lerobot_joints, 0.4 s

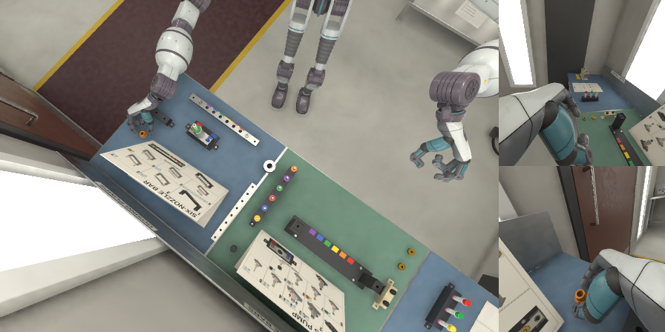R joints 27 46 -8 87 4 -59 115, 752 -653 873, 67 6 -74, 8 -100 -1, 23, tips 21 28 153, 22 88 155, 9 54 92. L joints 85 70 -62 119 37 -87 128, 733 405 1215, 60 -22 -77, -35 -94 0, 25, tips 24 -27 133, 25 -89 136, 9 -55 93. Torso joints 530. Base. Camera 990 -75 2014, -18 -6 -98, -25 97 -1
{"right_j1.pos": 26.5, "right_j2.pos": 46.1, "right_j3.pos": -7.8, "right_j4.pos": 87.2, "right_j5.pos": 3.7, "right_j6.pos": -59.0, "right_j7.pos": 114.6, "right_grip.pos": 19, "right_thumb_x.pos": 21.4, "right_thumb_y.pos": 27.9, "right_thumb_z.pos": 153.2, "right_index_x.pos": 22.3, "right_index_y.pos": 88.3, "right_index_z.pos": 154.5, "right_middle_x.pos": 8.9, "right_middle_y.pos": 54.5, "right_middle_z.pos": 92.4, "left_j1.pos": 84.6, "left_j2.pos": 69.5, "left_j3.pos": -61.8, "left_j4.pos": 119.2, "left_j5.pos": 37.3, "left_j6.pos": -86.6, "left_j7.pos": 127.5, "left_grip.pos": 21, "left_thumb_x.pos": 24.0, "left_thumb_y.pos": -26.6, "left_thumb_z.pos": 133.2, "left_index_x.pos": 24.7, "left_index_y.pos": -89.1, "left_index_z.pos": 135.7, "left_middle_x.pos": 8.7, "left_middle_y.pos": -54.6, "left_middle_z.pos": 92.8, "t1.pos": 530.0, "forward.pos": 0.0, "left.pos": 0.0, "turn_left.pos": 0.0}

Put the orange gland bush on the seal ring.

{"right_j1.pos": 27.1, "right_j2.pos": 45.6, "right_j3.pos": -8.1, "right_j4.pos": 86.3, "right_j5.pos": 3.2, "right_j6.pos": -58.6, "right_j7.pos": 114.6, "right_grip.pos": 17, "right_thumb_x.pos": 21.4, "right_thumb_y.pos": 31.8, "right_thumb_z.pos": 153.2, "right_index_x.pos": 22.3, "right_index_y.pos": 85.8, "right_index_z.pos": 154.5, "right_middle_x.pos": 8.9, "right_middle_y.pos": 54.5, "right_middle_z.pos": 91.9, "left_j1.pos": 84.6, "left_j2.pos": 69.6, "left_j3.pos": -61.7, "left_j4.pos": 119.3, "left_j5.pos": 37.4, "left_j6.pos": -86.5, "left_j7.pos": 127.5, "left_grip.pos": 21, "left_thumb_x.pos": 24.0, "left_thumb_y.pos": -26.5, "left_thumb_z.pos": 133.2, "left_index_x.pos": 24.7, "left_index_y.pos": -89.1, "left_index_z.pos": 135.6, "left_middle_x.pos": 8.7, "left_middle_y.pos": -54.6, "left_middle_z.pos": 92.9, "t1.pos": 529.8, "forward.pos": 0.0, "left.pos": 0.0, "turn_left.pos": 0.0}
